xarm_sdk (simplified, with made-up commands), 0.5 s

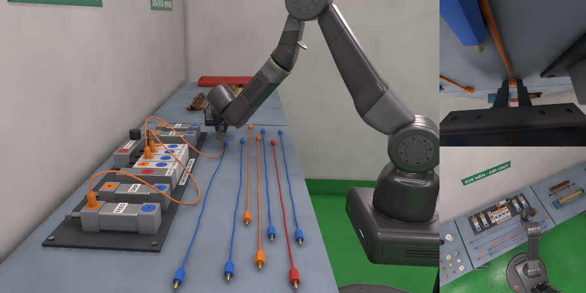R 565 -353 818, 8 -76 -64, 99 11 0, 15. Base. Camera 457 857 1194, 9 -93 -34, -100 -9 -1
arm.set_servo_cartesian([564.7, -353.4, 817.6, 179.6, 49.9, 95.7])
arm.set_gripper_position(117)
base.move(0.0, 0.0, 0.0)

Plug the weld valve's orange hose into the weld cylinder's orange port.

arm.set_servo_cartesian([564.9, -347.9, 834.8, 179.0, 48.4, 94.2])
arm.set_gripper_position(2)
base.move(0.0, -0.1, 0.0)
